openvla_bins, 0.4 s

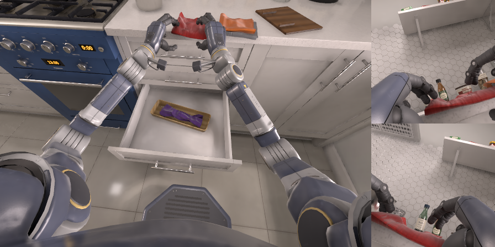R 55 -350 546, -38 -52 76, 6 -84 -54, 54, tips 15 12 125, 24 81 125, 7 81 125, -10 40 66, -21 39 59. L -43 -344 550, 57 -38 73, -5 87 49, 60, tips 15 -9 124, 24 -85 125, 6 -85 125, -10 -40 67, -22 -40 60. Base. Head 6 57. Camera 703, 0 -54 -84

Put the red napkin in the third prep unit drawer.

128 122 116 128 128 128 118 128 132 128 128 125 128 128 125 128 128 128 128 128 128 128 128 128 128 128 128 128 161 128 128 128 128 128 128 128 128 128 128 128 128 128 128 128 128 128 128 128 128
